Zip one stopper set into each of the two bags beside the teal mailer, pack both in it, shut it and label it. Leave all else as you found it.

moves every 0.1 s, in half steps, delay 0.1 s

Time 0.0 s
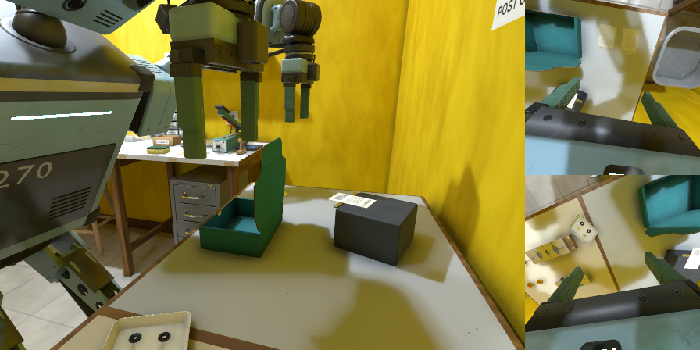C516 R491516332500600500539500592110e432472283 L522515427501600500539500592110e474456487

hold
B498502501
B493507505
B486513509
B478519513
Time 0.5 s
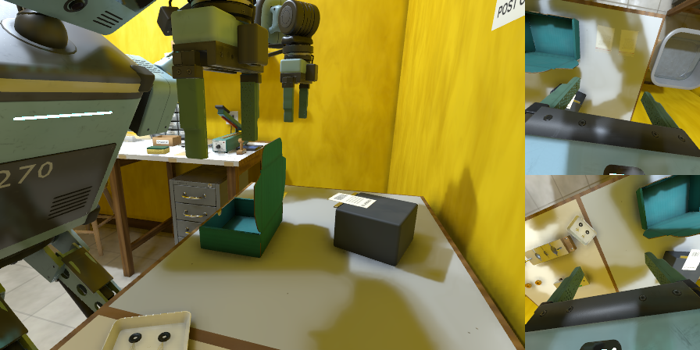C516 R491517335500600501538499592110e432472285 L521515430501600500538499592110e473456489

B472525517
B468529520
B465531522
B463532523
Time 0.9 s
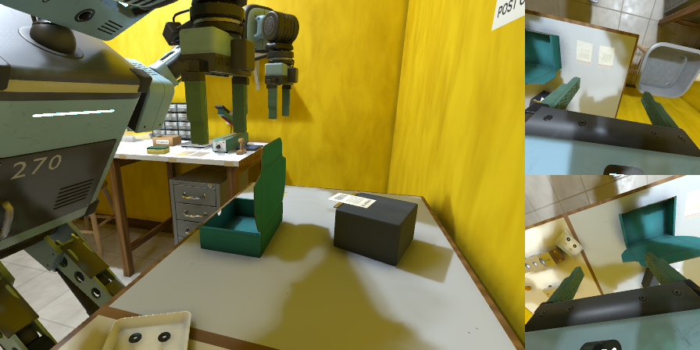C516 R486516358500600500533500594110e431472302 L511515454501600500533500594110e461456508

B463532523
B465531522
B468529521
B472525518
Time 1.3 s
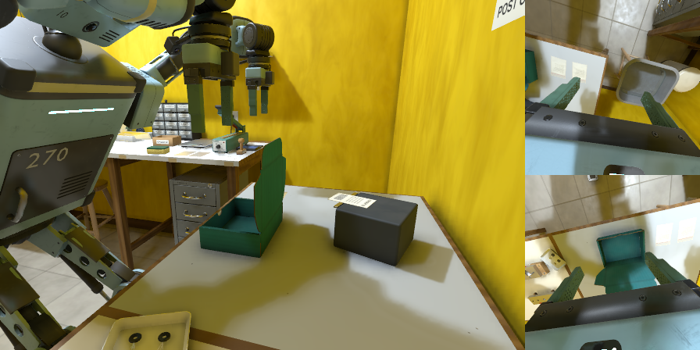C516 R479516385500600500526500596110e428472325 L497515482501600500527500596110e443456533

B477520514
B483515510
B491509506
hold
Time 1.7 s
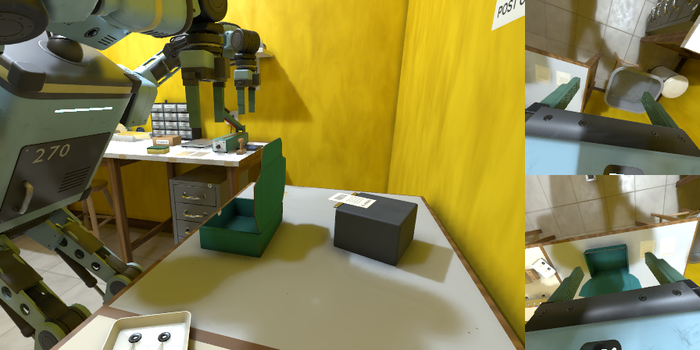C516 R474516400500600500522500597110e425472340 L488515499501600500523500597110e431456548

hold
hold
hold
hold
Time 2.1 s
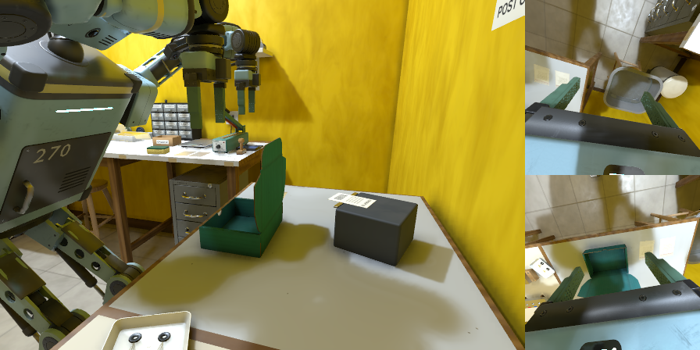C516 R474517400500600500522500597110e425472341 L488515498501600500523500597110e430456549

hold
hold
hold
hold
R498500504504502501500
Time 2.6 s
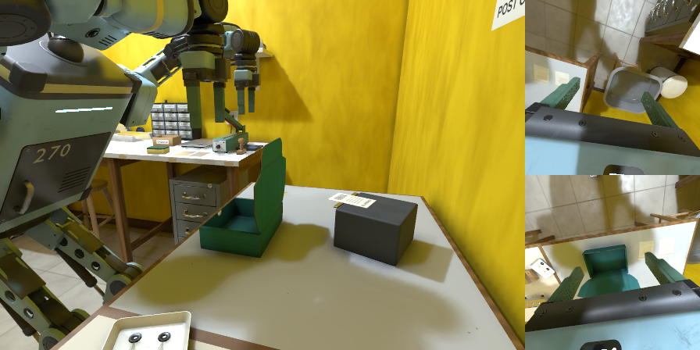C516 R474516400500600500522500597110e425472341 L488515499501600500523500597110e430456549

R497502510510502503500
R494502513514504504500e495500491
R494500519520506505500e490494487
R491496525526508505500e490498483
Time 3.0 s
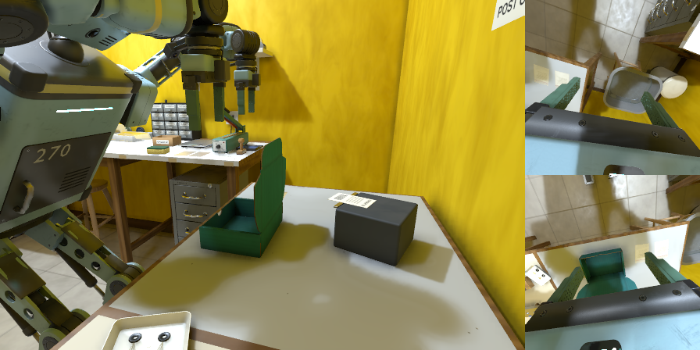C516 R473517403498600508525492597110e425473340 L488515499501600500523500597110e430456550

R488494529529512508500e490502481
R488490533535514510500e489502478
R489484537539518511500e485504474
R491476539543522511500e483504472
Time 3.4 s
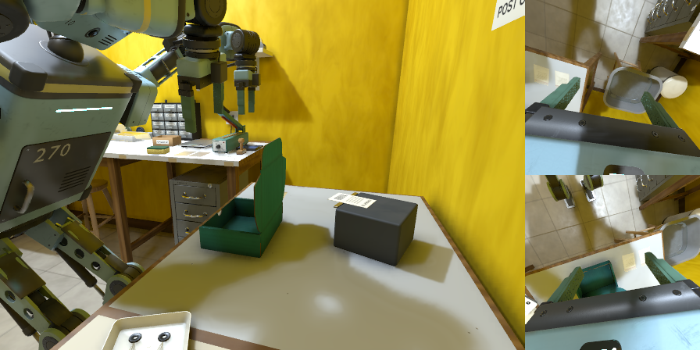C516 R471515410493594533535472589110e422473336 L488515499501600500523500597110e430456550

R495466538547524514500e480502469
R499456536550528516500e482506469
R506446533554534521500e478506467
R515438526558538523500e474506464
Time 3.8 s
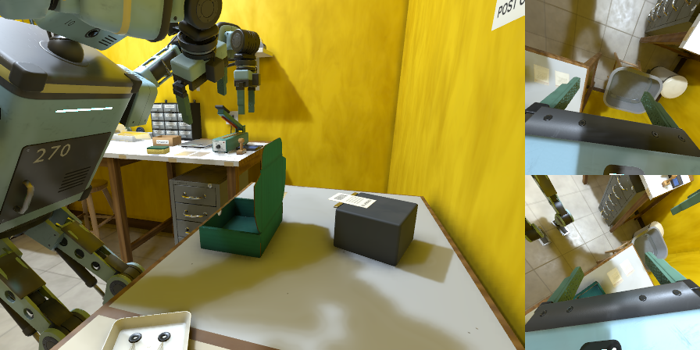C516 R470505419494572569560447560110e417474328 L488515499501600500523500597110e430456550

R524428515558542523500e474508464
R536424501559546528500e472508464
R546420486561550530500e470508464
R557424467558552534500e468512464
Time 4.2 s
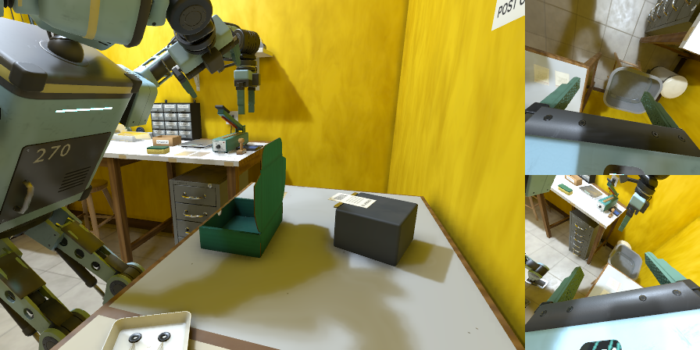C516 R476491420509540591582445516110e413475322 L488515499501600500523500597110e430456550

R565430448558554538500e466514463
R574440429557556540500e466514465
R576454409557558542500e464514465
R574472394557558544500e462512467
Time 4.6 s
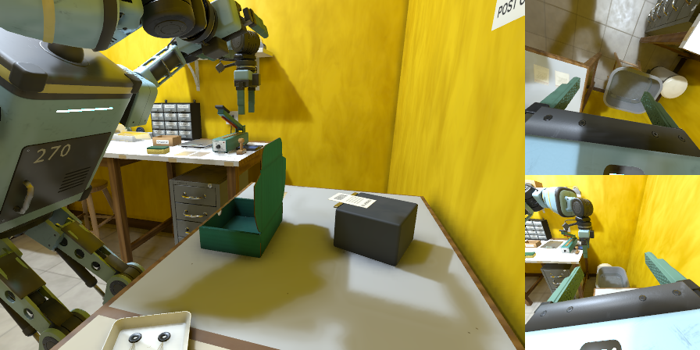C516 R492476407542507590589476460110e405477314 L488515499501600500523500597110e430456550

R567492382554560547500
R560514375550558549500
R549530369548556548500
R534550371546552550500
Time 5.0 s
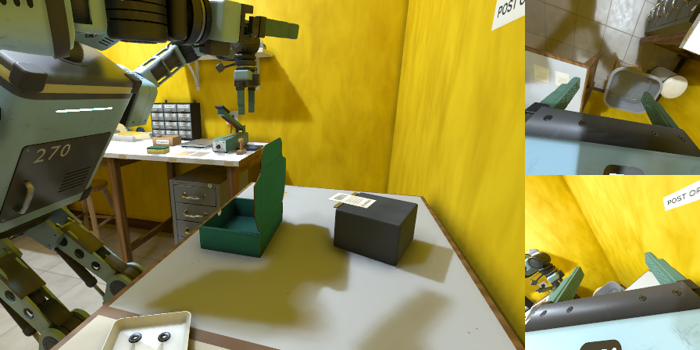C516 R506476380577498563561528426110e397480307 L488515499501600500523500597110e430456550

R522564376544550550500e465514477
R507574384540548549500e468516480
R493586394536544551500e468514482
R481584409534540549500e470512484
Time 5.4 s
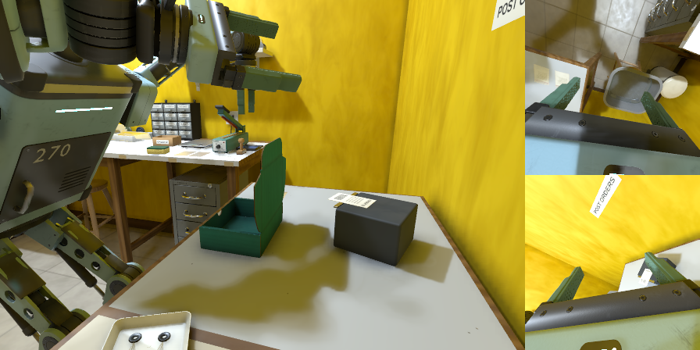C516 R509491353593516532513567427110e389483302 L488515499501600500523500597110e430456550

R471586424532536546500
R464582435529532542500
R460576447523528539500
R459568459522524535500
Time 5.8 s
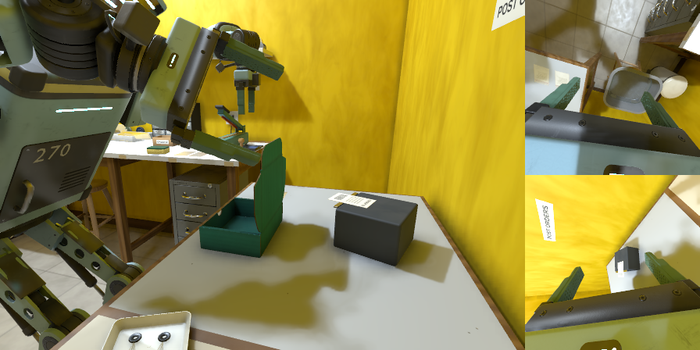C516 R502510337590542514471580447110e383486299 L488515499501600500523500597110e430456550

R460558469518520531500
R463550475515516526500
R470538484511512522500
R477528489510508517500
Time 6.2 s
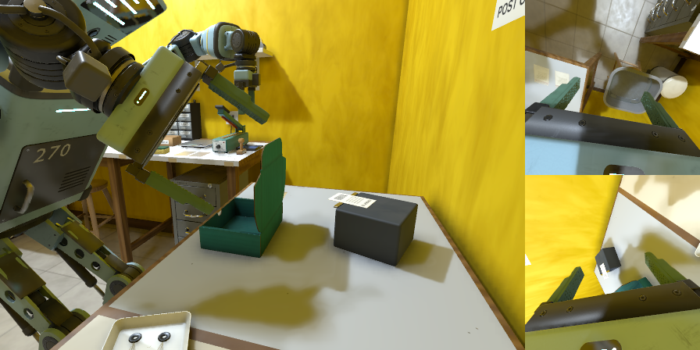C516 R493523330579561508445576465110e377488297 L488515499501600500523500597110e430456550

R485518494507506511500
hold
R498502500
hold
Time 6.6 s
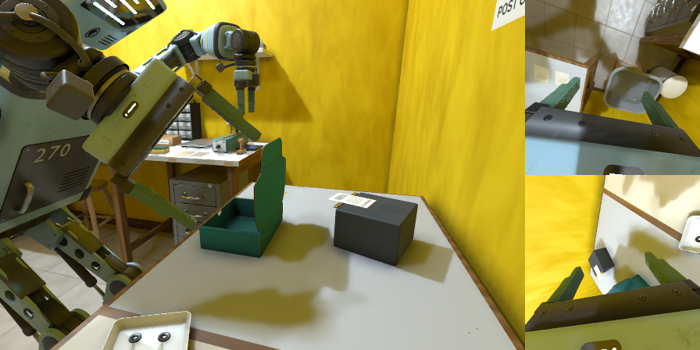C516 R491525329576564508441574469110e377489297 L488515499501600500523500597110e430456550

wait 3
L499498504500498500500
L499496510498496500500
L498492516498494498500
L497490522498494498500
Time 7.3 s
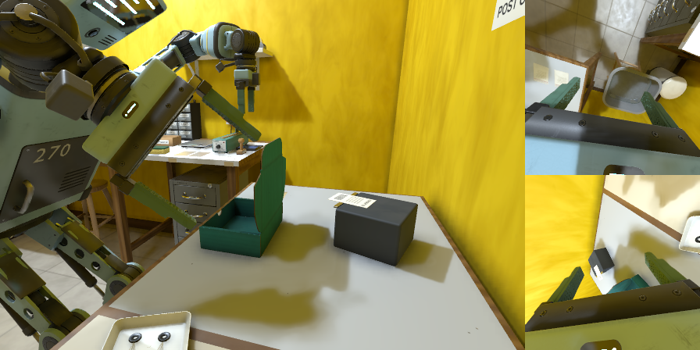C516 R491525329576564508441574469110e377489297 L488514501502600499520500598110e429457551

L497488526496492498500e480500516
L498488528496490498500e475500519
L496486532495488495500e473504523
L493488535495486495500e470508526
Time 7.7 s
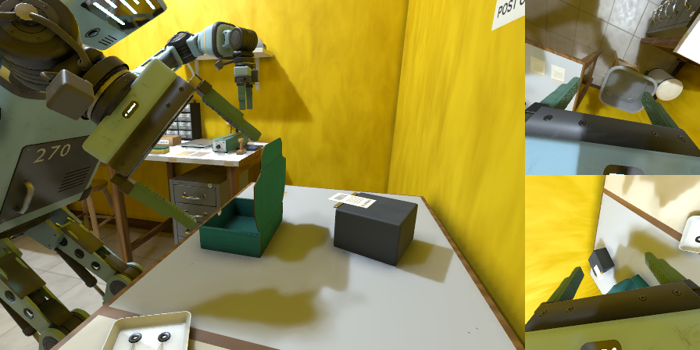C516 R491525329576564508441574469110e377489297 L487511507504600496513503599110e424457556

L491488539492486497500e468512528
L489488541492486497500e468514530
L487488541490486497500e466518532
L487492539488486497500e466522532
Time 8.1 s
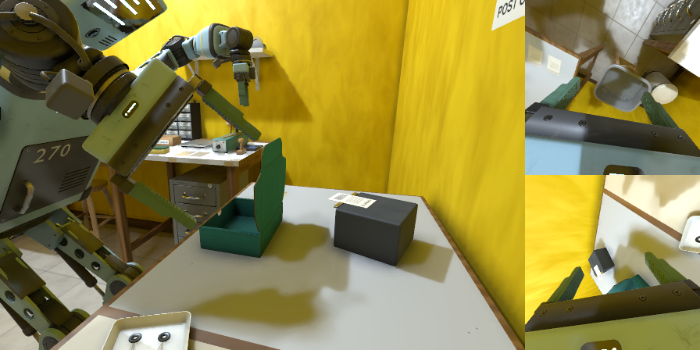C516 R491525329576564508441574469110e377489297 L485509515507599491503509600110e418460561

L485496536486484498500e465528534
L486496534486484498500e468532532
L484500532486486498500e468538532
L484504528484488500500e472542531
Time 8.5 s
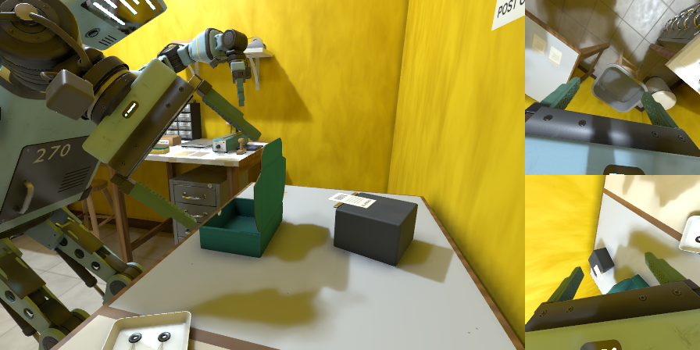C516 R491526329576564508441574469110e377489297 L482508523511598481492519598110e410466568

L485506522482488500500e474546529
L486508514482490500500e478550527
L487510506480494499500e485554524
L490512499480494501500
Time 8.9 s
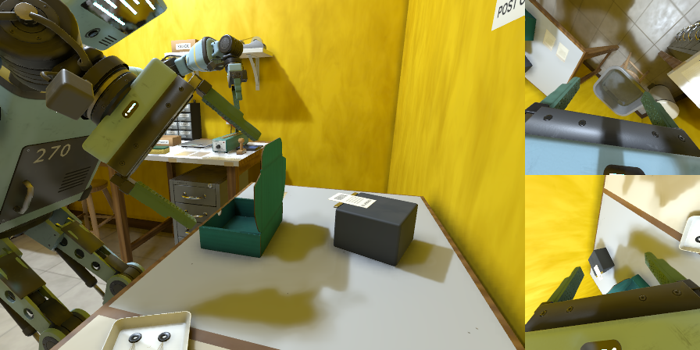C516 R491525329576564508441574469110e377489297 L478509527513594469485533593110e404476575

L491514491480496501500
L494514481480500501500
L497514473479502503500e515556506
L498512467481504504500e524562503
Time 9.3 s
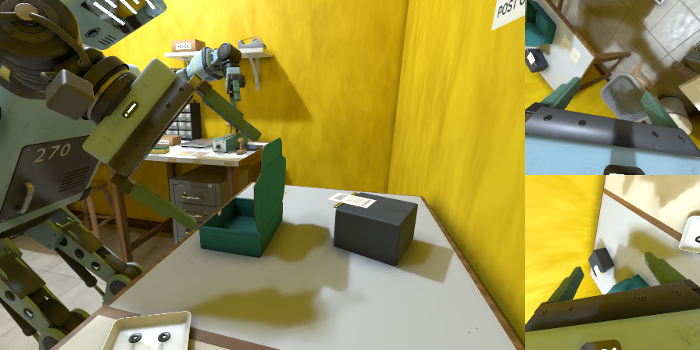C516 R491525329576564508441574469110e377489297 L477512523512587452483549585110e405492579

L501512460483506504500e531558498
L502510452483508504500e537552493
Re500500502 L503508444483512506500e542548487
L502504438485514506500e551540482
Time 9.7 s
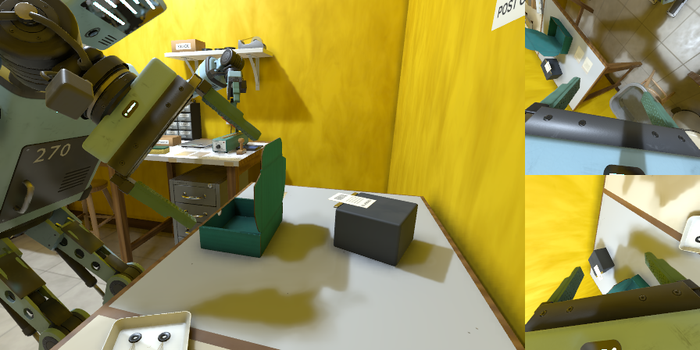C516 R491525329576564508441574469110e377489297 L477515513506580441486559579110e412504577

L503500432489514505500e558536475
L501500430491516505500e556532473
L499496429494518503500e554518471
L499492429498518502500e557510467
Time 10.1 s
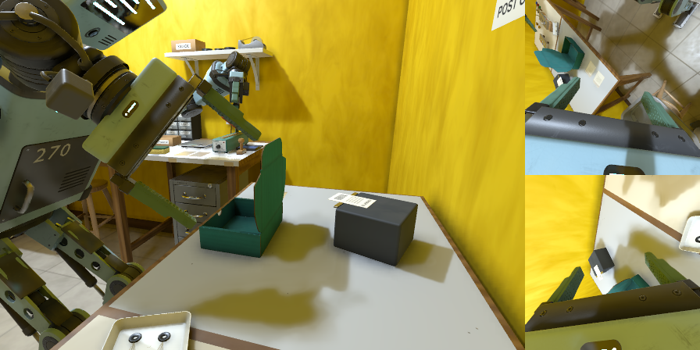C516 R491525329576564508441574469110e377489297 L478515500497577436492564577110e422510573

L499490431500518500500e557500465
L500488436502518498500e553494464
L501484442503518494500e549486464
L505486448505518491500e542482467
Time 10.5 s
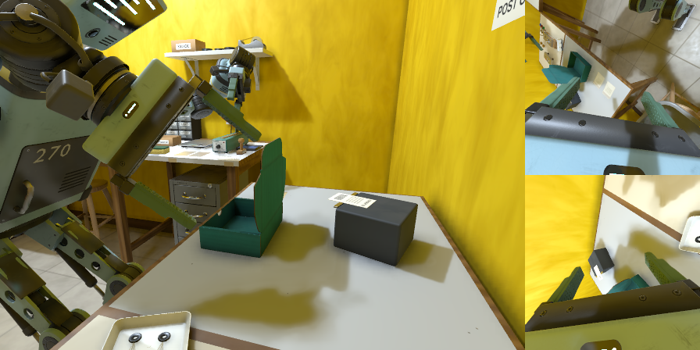C516 R491525329576564508441574469110e377489297 L478512483488578438506563578110e437509563

L510486455506518487500e536478470
L513484461506518483500e534474468
L518484468506516481500e525472475
L520486472507514479500e523472475
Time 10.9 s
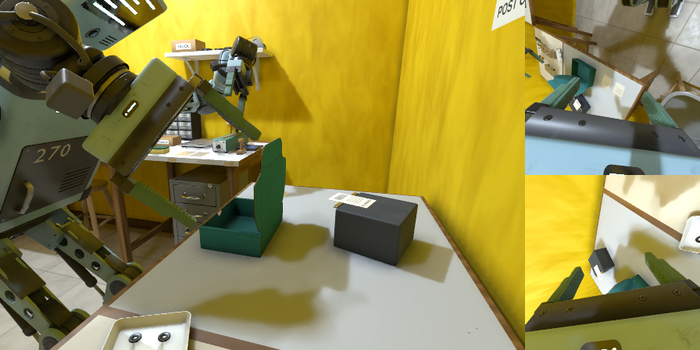C516 R491525329576564508441574469110e377489297 L480509475489582443521558579110e443505558

L521486478507514479500e519474478
L522486483507514479500e514472482
L522486485506512481500e512474483
L522488489506512483500e512478483
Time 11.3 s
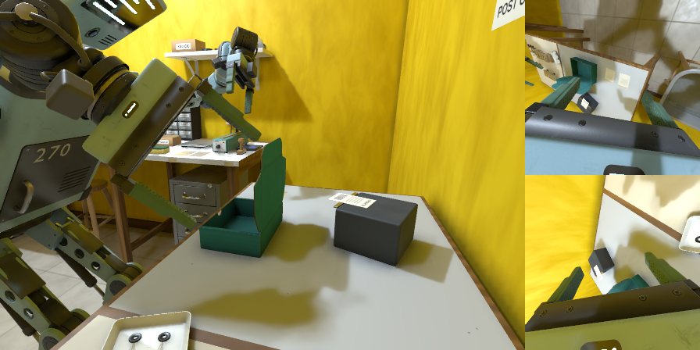C516 R491525329576564508441574469110e377489297 L485505470497586449538549578110e448499553

L519490492506510485500e507480489
L515490494504508486500e505484493
L513490496503506488500e503486492
L508494497503504492500e503490494
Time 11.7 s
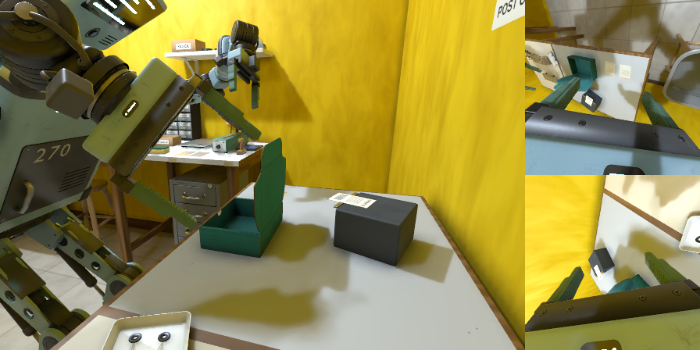C516 R491525329576564508441574469110e377489297 L488503469502588452549541577110e449495550

L506496499503502494500e500494498
Le500498500
L500500500500500500500
hold
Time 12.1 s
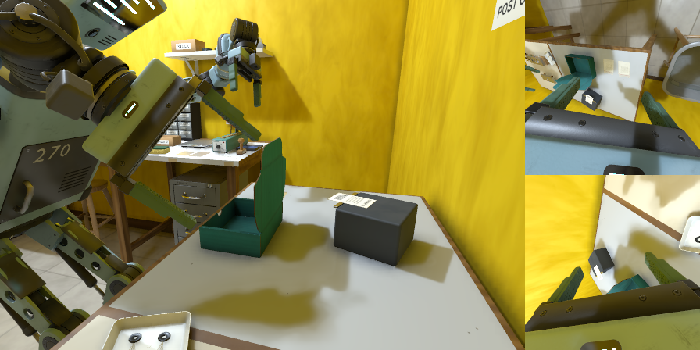C516 R491525329576564508441574469110e377489297 L489502468505588453551538577110e450493549

hold
R500502500502500502460 L500502498500500500460
R495510495505500509460 L503512492502500500460
R489522491508502519460 L504526482506498501460
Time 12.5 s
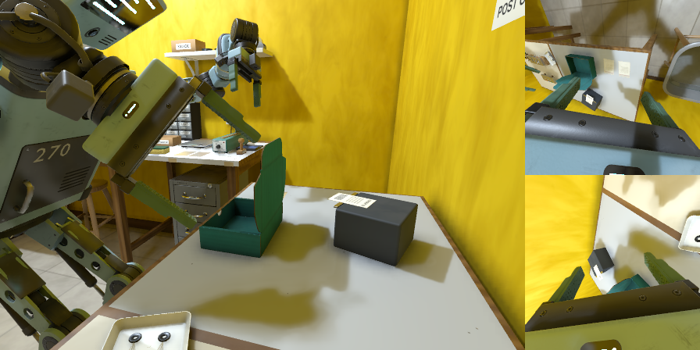C516 R490526329575566509439573469100e377489297 L490503468505588453551538577102e450493549

R480542483514502534460 L508546467512496503460
R471558478520504549460 L512564455516494504460
R465568473525504558460e537498513 L515576447518494502460e528508451
R461568473528504562467e544500516 L515580445520494503460e531508447
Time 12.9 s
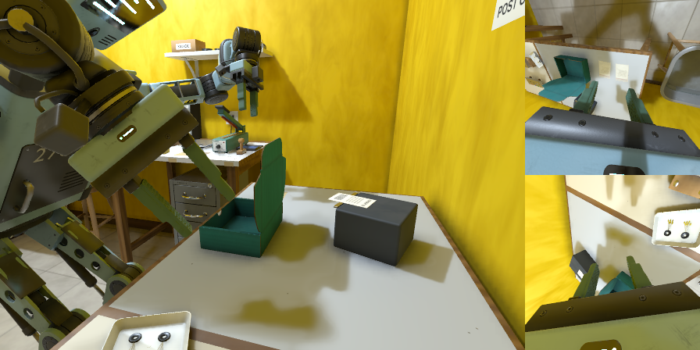C516 R485536325553583516419555479043e380489297 L492514460504593462548531582044e454495544

R459566475528504562500e554508519 L515580445520492503471e532508440
R459564477526504562500 L515580443520492503500
R466554482523504553500 L515580443518494502500
R474542485517502540500 L515582443518494504500
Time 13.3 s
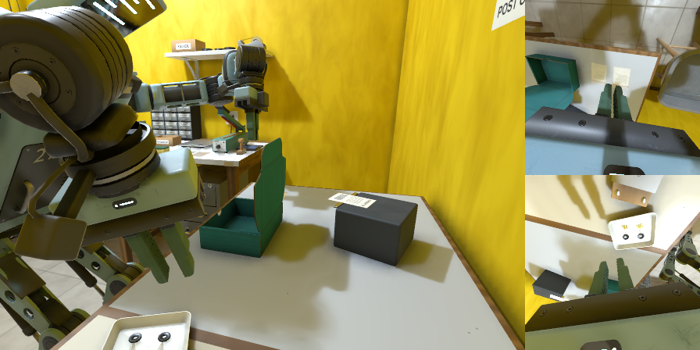C516 R476552319508593536401512490017e394492303 L496534446503598479542518589006e463498526

R483524490511502526500 L515580445520492504500
R491510495504502513500 L515578445520494503500
R496504498501500504500 L513574447518494502500
L512568453516494502500e508516424
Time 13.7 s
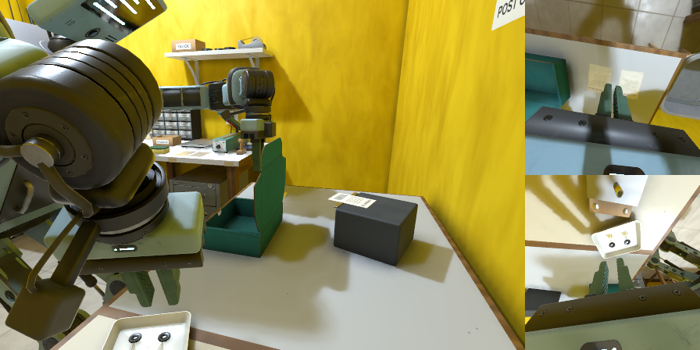C516 R473555318496591541400500491017e399495305 L499552434500600493537506593006e467504508

L510552465512496502500
L507530477508498499500
L501514490
hold
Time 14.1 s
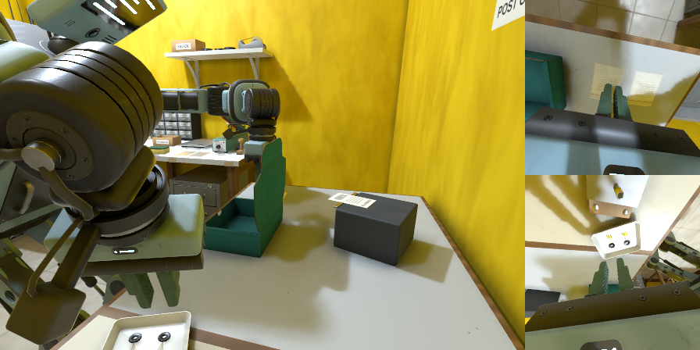C516 R473555318496591541400500491017e399495305 L501560428500600500535500594006e468506499

hold
hold
R501514492 L504508497
R500528486 L507516493
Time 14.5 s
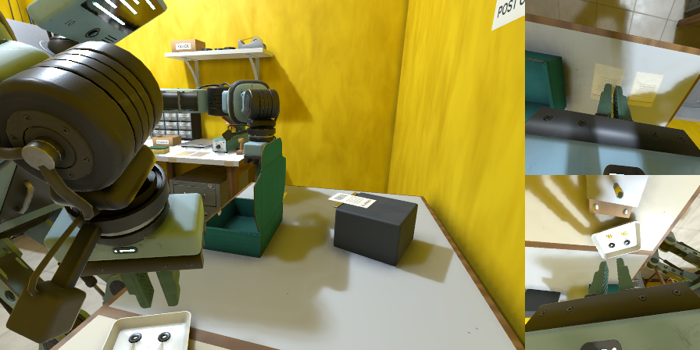C516 R473555318497591541400500491017e399495305 L501560428500600500535500594006e468506498

R500540482 L505522491
R500546484e508516503 L505524491
R499542490e505508505 L503522494
R501528496e504508502 L500516498
